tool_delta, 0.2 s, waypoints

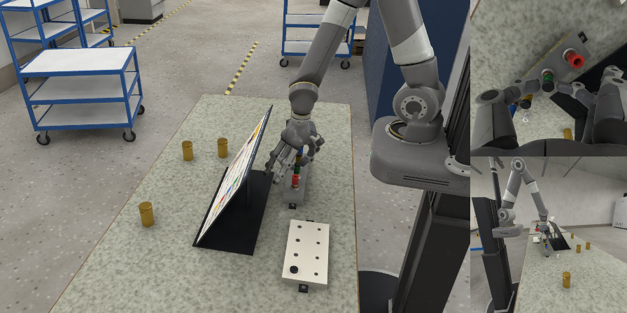R 195 765 1138, -1 100 -1, -85 -1 -52, 28, tips 0 -27 158, 30 109 170, 0 24 160, -30 103 172. Base. Camera 854, -1 54 84, 100 2 0

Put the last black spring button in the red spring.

R500500500500500500501t500500500i500512491m500500500r500515490 B500500500
